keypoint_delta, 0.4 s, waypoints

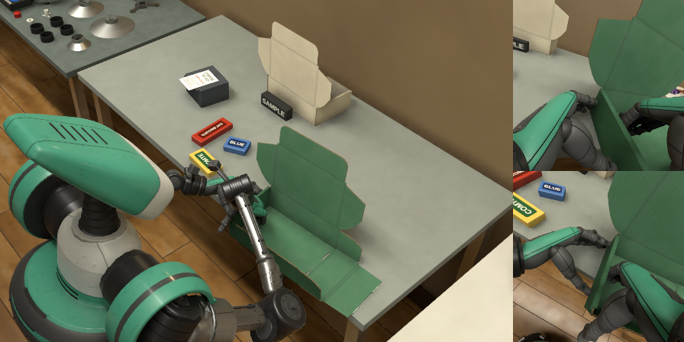R -42 1241 1139, -35 94 -1, 69 26 67, 96, tips 15 -12 123, 15 107 123, 3 107 125, -12 107 121, -28 103 103. L -12 1247 1203, 69 50 -53, -65 10 -75, 96, tips 11 13 122, 20 -107 124, 4 -106 125, -13 -106 122, -28 -104 102. Base. Camera 2066, 1 68 73, 100 -1 0

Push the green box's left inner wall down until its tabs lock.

R504515496502497495487497497t500500500i519494502m501499500r500501500l500502498 L498503500506497504497498494t513495501i507502501m500500500r500500500l500500500 B500500500
